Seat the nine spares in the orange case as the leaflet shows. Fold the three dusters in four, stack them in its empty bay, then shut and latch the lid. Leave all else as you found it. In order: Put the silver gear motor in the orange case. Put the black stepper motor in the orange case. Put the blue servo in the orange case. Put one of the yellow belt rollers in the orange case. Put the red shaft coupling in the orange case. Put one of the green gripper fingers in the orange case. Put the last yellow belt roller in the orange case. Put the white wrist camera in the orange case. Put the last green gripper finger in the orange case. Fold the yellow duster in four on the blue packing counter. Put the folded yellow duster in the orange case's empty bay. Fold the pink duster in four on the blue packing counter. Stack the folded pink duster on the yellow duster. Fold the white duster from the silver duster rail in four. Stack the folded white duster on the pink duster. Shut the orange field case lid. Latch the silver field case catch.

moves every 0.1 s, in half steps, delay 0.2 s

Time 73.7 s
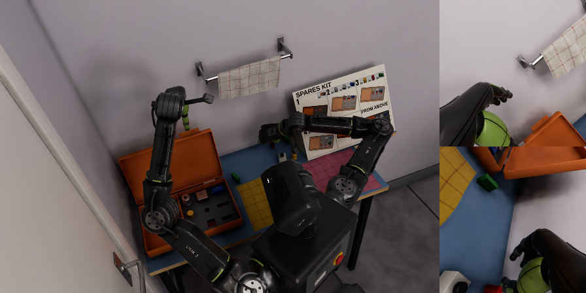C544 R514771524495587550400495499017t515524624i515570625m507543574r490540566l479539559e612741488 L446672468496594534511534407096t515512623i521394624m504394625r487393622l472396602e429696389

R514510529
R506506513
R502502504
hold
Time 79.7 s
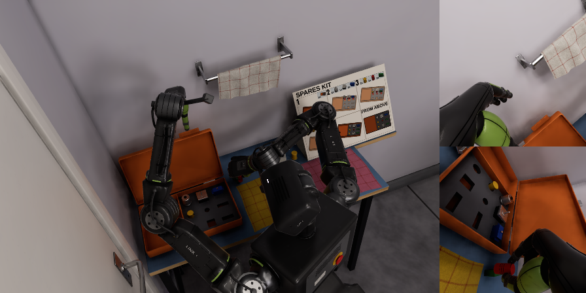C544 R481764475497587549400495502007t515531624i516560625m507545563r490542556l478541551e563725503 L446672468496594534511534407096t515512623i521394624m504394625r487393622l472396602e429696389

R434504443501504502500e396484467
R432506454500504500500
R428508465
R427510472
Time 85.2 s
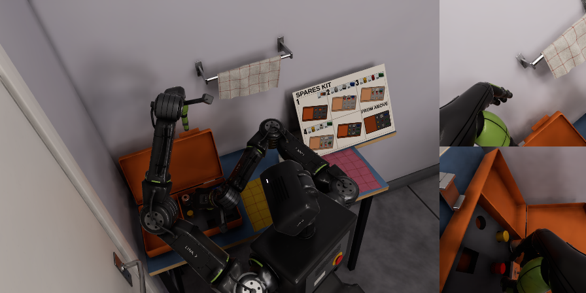C544 R446773453499584555400494507016t515525624i516569626m506543574r490540566l479539560e515724486 L445672467496594534511534407096t515512623i521394624m504394625r487393622l472396602e429696389

R560484534488476499500e595502553
R569488539487474500500
R570488540487472500500
R569490539487472500500
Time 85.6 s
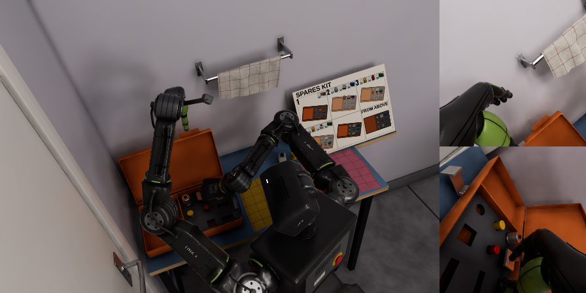C544 R455769458492587548400494493016t515525624i516569626m506543574r490540566l479539560e529723494 L445672468496594534511534407096t515512623i521394624m504394625r487393622l472396602e429696389

R567490539486472498500
R558494544488472497500
R547498549488472497500
R533506553489472494500
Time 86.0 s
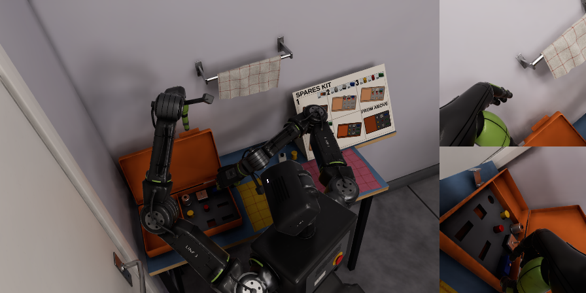C544 R468768465484591538403493475016t515525624i516569626m506543574r490540566l479539560e556728503 L446672468496594534511534407096t515512623i521394624m504394625r487393622l472396602e429696389

R524510557489472496500
R518512558489472496500
R516512559489474496500
R508514551492478497500
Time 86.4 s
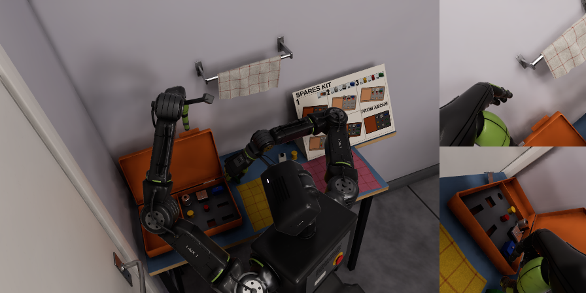C544 R476769478479595524411492454016t515525624i516569626m506543574r490540566l479539560e575735503 L446672468496594534511534407096t515512623i521394624m504394625r487393622l472396602e429696389

R499518545496486497500
R491518533499492498500
R490514520
R493506508
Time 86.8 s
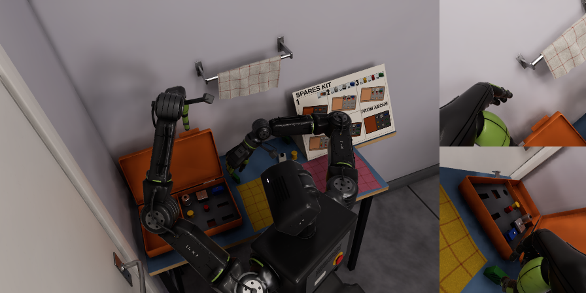C544 R477772488478596517418491443016t515525624i516569626m506543574r490540566l479539560e579740503 L446672468496594534511534407096t515512623i521394624m504394625r487393622l472396602e429696389

hold
hold
hold
hold
hold
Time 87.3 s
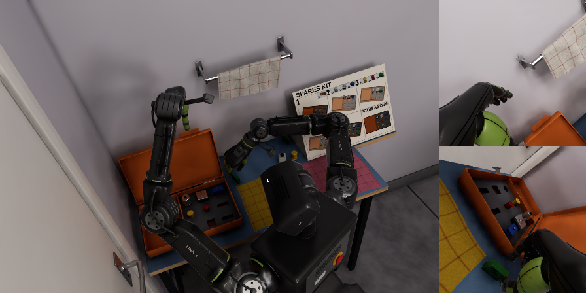C544 R475774491478596516419491442016t515525624i516569626m506543574r490540566l479539560e577741503 L446672468496594534511534407096t515512623i521394624m504394625r487393622l472396602e429696389

R498498496e500494500
Re496492500
R498498496
hold
hold
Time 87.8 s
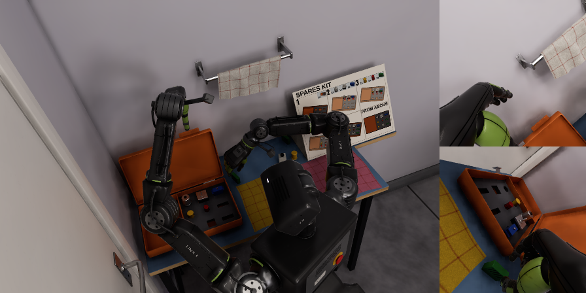C544 R475774490478596516419491442016t515525624i516569626m506543574r490540566l479539560e577740503 L446672468496594534511534407096t515512623i521394624m504394625r487393622l472396602e429696389

R501502497
R501508497
R503516496
R502518495
R501518497
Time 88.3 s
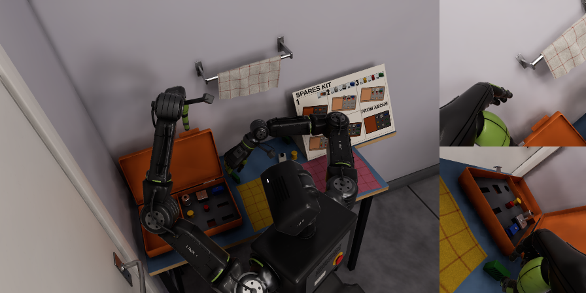C544 R475776490478596516419491442016t515525624i516569626m506543574r490540566l479539560e577740503 L446672468496594534511534407096t515512623i521394624m504394625r487393622l472396602e429696389

R501516497
R499512498
R499506498
R501502497
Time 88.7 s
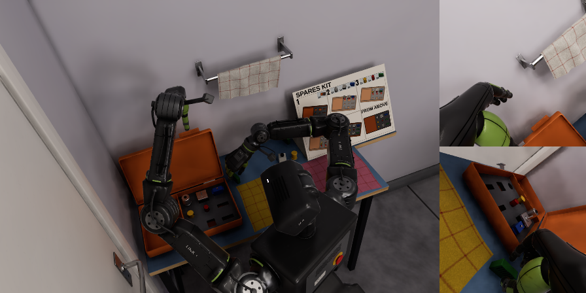C544 R475780490478596516419491442016t515525624i516569626m506543574r490540566l479539560e578742503 L446672468496594534511534407096t515512623i521394624m504394625r487393622l472396602e429696389

R501500497
hold
hold
Rt500504500i500495500
hold
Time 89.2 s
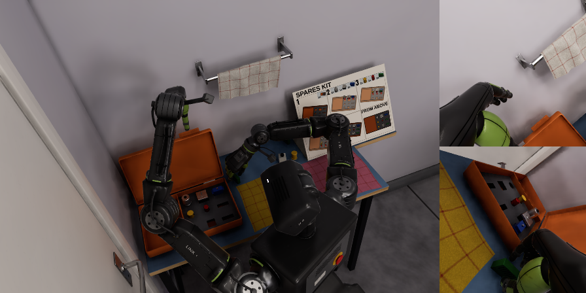C544 R475781490478596516419491442016t515525624i516569626m506543574r490540566l479539560e578743503 L446672468496594534511534407096t515512623i521394624m504394625r487393622l472396602e429696389

Rt500504500i500495500
Rt500503500i500494500
Rt500503500i500494500
Rt499503501i500494500
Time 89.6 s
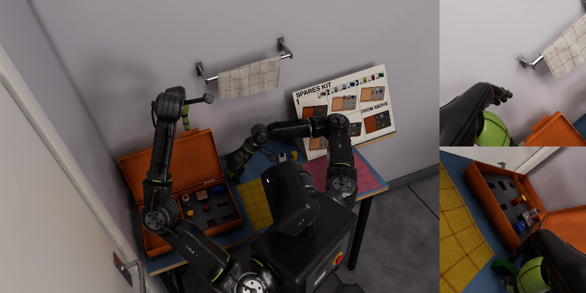C544 R475781490478596516419491442009t515529624i516563626m506543574r490540566l479539560e578743503 L446672468496594534511534407096t515512623i521394624m504394625r487393622l472396602e429696389

Rt500503500i501494500
Rt500502500i501496500
Rt501504499i501495498l500500499
Rt501509497i501491496m500500497r500500497l500500498
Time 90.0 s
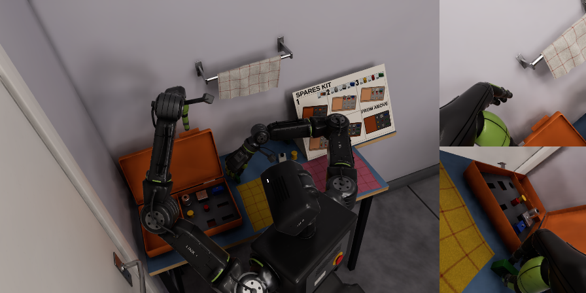C544 R475781490478596516419491442004t515531625i516558627m506543574r490540566l479539560e578743503 L446672468496594534511534407096t515512623i521394624m504394625r487393622l472396602e429696389

Rt501511497i501490496l501500497
Rt501512497i502489497m500500497r500500497
Rt501511497m500500497r500500497l501501497
R501494497i502489496m500500497r500500497
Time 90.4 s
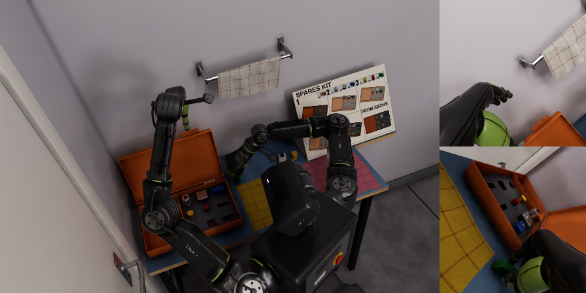C544 R475781490478596516419491442003t515532624i516556625m506543572r490540563l479539557e578743503 L446672468496594534511534407096t515512623i521394624m504394625r487393622l472396602e429696389

R501488497502502499500m500500497r500500497l500500498
R505480496504506500500m500500497r500500497l500500498
R506472493507508501500
R508466485504514500500m500500497r500501498l500501498
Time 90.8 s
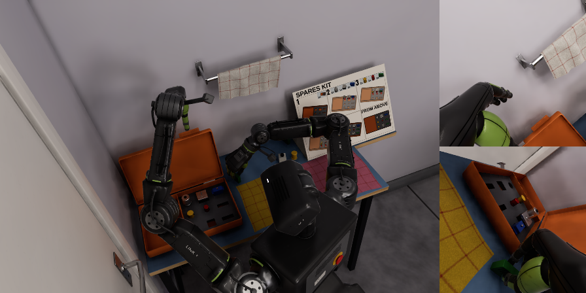C544 R476780490478596517418492443003t515532624i516556626m506543568r490540560l479539554e578742503 L446672468496594534511534407096t515512623i521394624m504394625r487393622l472396602e429696389

R511462475503524501500
R512462470502530499500
R513464465502532499500m500501498r499501499l500501499e505468497
R510466464500532500500
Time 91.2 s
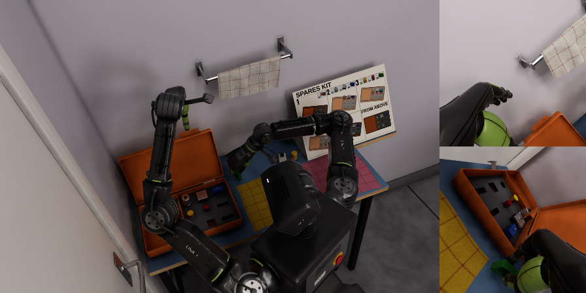C544 R478773487481595523411493455003t515532624i516556626m506544565r490541558l479540552e580739503 L446672468496594534511534407096t515512623i521394624m504394625r487393622l472396602e429696389

R507470468500532500500
R502478471500532500500m500501499r500501499l500501499
R496486473500532500500
R493492475500532500500
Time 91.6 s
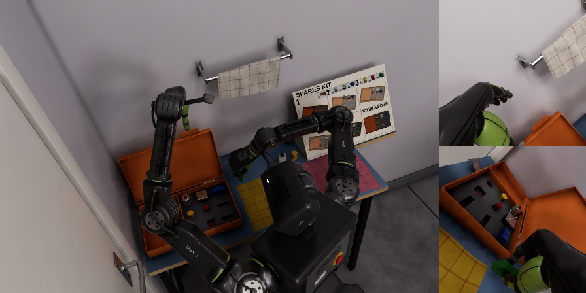C544 R480767481486595527404493474003t515532624i516556626m506545563r490542557l478541552e579732502 L446672468496594534511534407096t515512623i521394624m504394625r487393622l472396602e429696389

R491496476500532500500
R490496478500532500500
R490494478500532500500e451472499
R492496477500532500500e446470494
